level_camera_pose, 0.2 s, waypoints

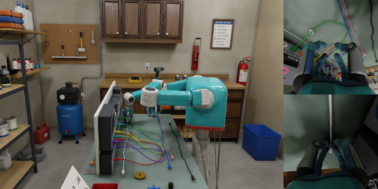R -103 611 1577, -6 98 21, -71 -19 67, 14, tips 0 -10 123, 11 0 124, 0 17 123, -16 0 124. L 87 476 1352, -12 98 -16, 98 14 16, 32, tips 0 22 123, 23 0 123, 0 -23 123, -23 0 123. Base. Camera 626, 0 24 97, 100 -2 0
R474653644494598521429481567014t500500500i500500500m500500500r500500500 L522619588488598484598514516032t500500500i500500500m500500500r500500500 B500500500

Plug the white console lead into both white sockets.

R474652645494598520428482567000t500518488i474500481m500472483r527500482 L522619588488598484598514517033i501500500
